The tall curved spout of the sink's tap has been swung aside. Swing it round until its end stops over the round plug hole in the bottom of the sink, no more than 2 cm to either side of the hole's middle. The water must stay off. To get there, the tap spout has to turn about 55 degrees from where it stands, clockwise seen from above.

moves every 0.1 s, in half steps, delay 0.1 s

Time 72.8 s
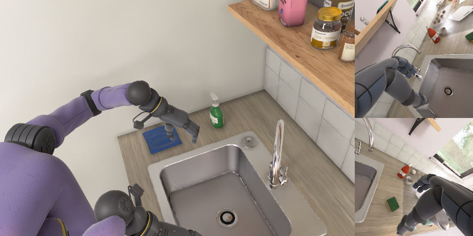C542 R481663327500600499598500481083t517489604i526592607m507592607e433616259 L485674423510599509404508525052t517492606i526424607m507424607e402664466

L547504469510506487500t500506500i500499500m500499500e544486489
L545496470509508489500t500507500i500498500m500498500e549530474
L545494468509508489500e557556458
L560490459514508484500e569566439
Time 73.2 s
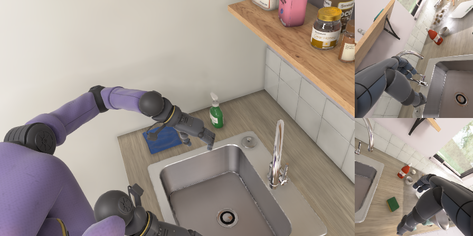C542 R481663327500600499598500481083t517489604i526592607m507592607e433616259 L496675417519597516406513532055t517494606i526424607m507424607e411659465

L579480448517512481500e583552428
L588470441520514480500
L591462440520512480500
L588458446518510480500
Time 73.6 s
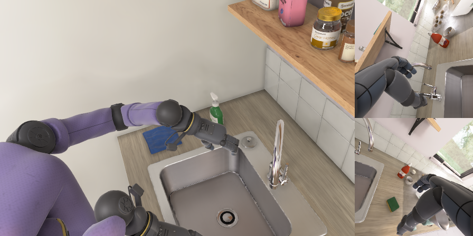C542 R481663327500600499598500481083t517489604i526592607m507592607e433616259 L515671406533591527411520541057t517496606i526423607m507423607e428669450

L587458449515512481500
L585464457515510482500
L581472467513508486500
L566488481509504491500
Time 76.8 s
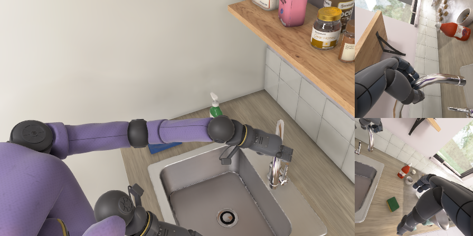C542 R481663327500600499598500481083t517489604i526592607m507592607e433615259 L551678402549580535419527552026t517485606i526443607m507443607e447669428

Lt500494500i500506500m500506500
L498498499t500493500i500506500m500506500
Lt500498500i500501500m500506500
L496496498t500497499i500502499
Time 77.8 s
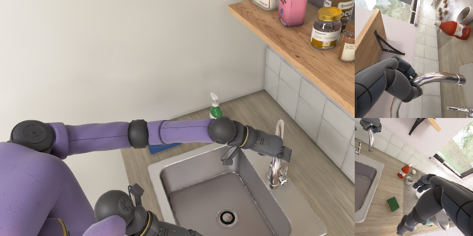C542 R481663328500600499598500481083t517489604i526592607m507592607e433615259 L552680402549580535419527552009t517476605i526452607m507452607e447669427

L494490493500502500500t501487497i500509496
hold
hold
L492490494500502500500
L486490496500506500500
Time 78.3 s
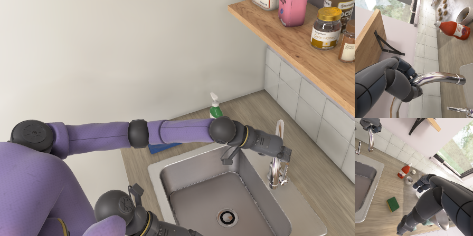C542 R481663327500600499598500481083t517489604i526592607m507592607e433615259 L552680402549580535419527553009t517477606i526452607m507452607e447669427

L478490499500514500500
L470490504500520500500
L461492509500526500500
L457492511499530502500
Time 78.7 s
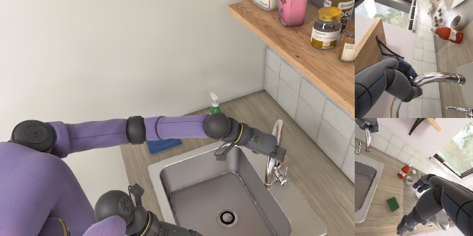C542 R481663327500600499598500481083t517489604i526592607m507592607e433615259 L548679404553580530425526561009t517477606i526452607m507452607e444670432

L458492516499530502500
L459492517500530500500
L460492519500530500500
L461492522500530500500
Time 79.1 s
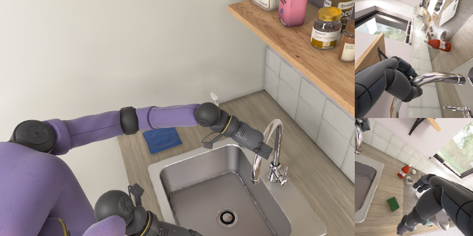C542 R481663327500600499598500481083t517489604i526592607m507592607e433615259 L540679408558580517441526576009t517477606i526452607m507452607e437668443

L463492523500530500500
L464492525499530502500
L467492529499530502500
L469492530500528500500
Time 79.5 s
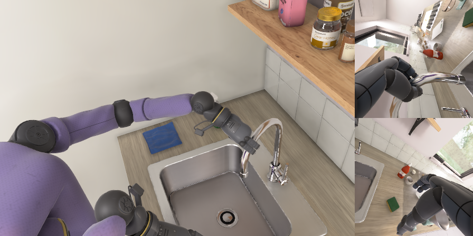C542 R481663327500600499598500481083t517489604i526592607m507592607e433615259 L534679413560580504459526587009t517477606i526452607m507452607e431665450

L471492531500528500500
L473492531500530500500
L476492533500530500500
L478492534502528501500
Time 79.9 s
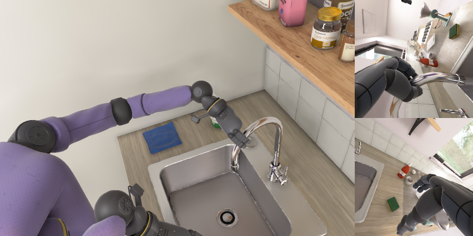C542 R481663327500600499598500481083t517489604i526592607m507592607e433615259 L529679420560580491479527594009t517476606i526452607m507452607e429665452

L480492528502524501500
L486492522500520500500
L490492513500512500500
L491492505500506500500
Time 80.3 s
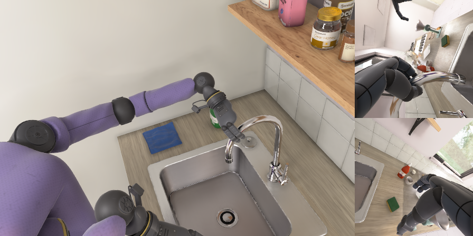C542 R481663327500600499598500481083t517489604i526592607m507592607e433615259 L526679426557580481495527596008t518476606i526452607m507452607e431663451

hold
hold
L492490499t499491498i500507497m500504499
Lt500497499i500502499m500501499
L492488499t500501500i500499500m500499500
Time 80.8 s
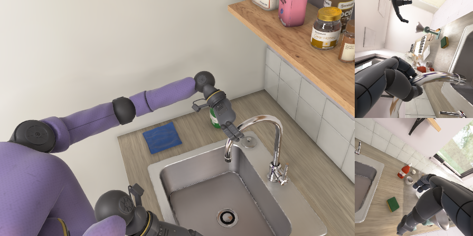C542 R481663327500600499598500481083t517489604i526592607m507592607e433615259 L526679427557580480496527596008t518476606i526452607m507452607e432663450

L492488499t500503500i500497500m500497500
L492490499t500504500i500495500m500495500
L492492499t499514499i500480498m500486499
L491492500t499526498i500469497m500474499
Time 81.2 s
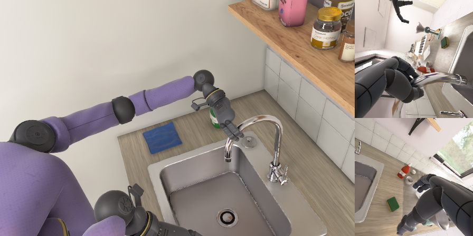C542 R481663327500600499598500481083t517489604i526592607m507592607e433615259 L525678427557580480496527596018t518481606i526448607m507448607e431663451

L488488501t499521499i500477499
L480476504t500507500i500488500
L471462506t500497500i500497500
L460450510
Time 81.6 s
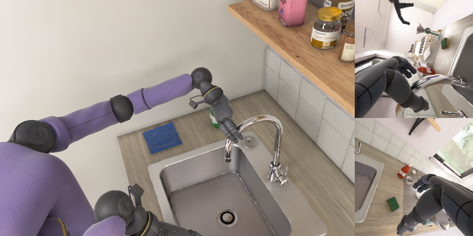C542 R481663327500600499598500481083t517489604i526592607m507592607e433615259 L523675428557580480496527596065t517503605i526422606m507422606e430662453

L457442513t500497500e473472530
L457444511
L463450509
L473464505
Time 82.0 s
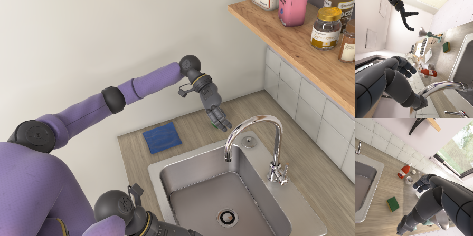C542 R481663327500600499598500481083t517489604i526592607m507592607e433615259 L515664430557580480496527596061t517498606i526422606m507422606e423656459

L483476503
L491488500
hold
hold
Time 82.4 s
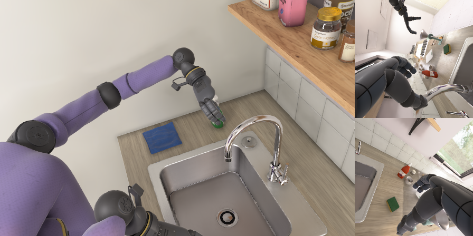C542 R481663327500600499598500481083t517489604i526592607m507592607e433616259 L511659432557580480496527596060t517498606i526422606m507422606e421654461

hold
hold
L496498498
hold
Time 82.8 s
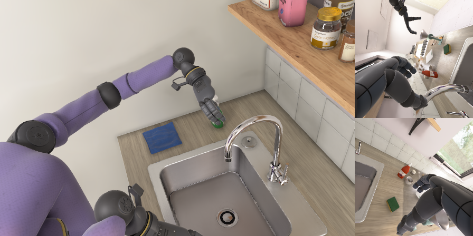C542 R481663327500600499598500481083t517489604i526592607m507592607e433616259 L511659432557580480496527596060t517498606i526422606m507422606e421654461

L496498498
hold
hold
hold
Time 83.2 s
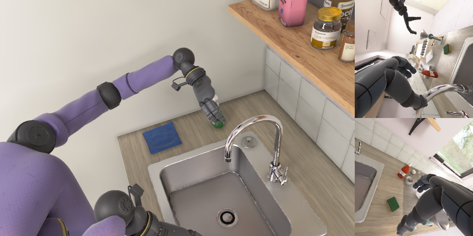C542 R481663327500600499598500481083t517489604i526592607m507592607e433616259 L511659432557580480496527596060t517498606i526422606m507422606e421654461

done
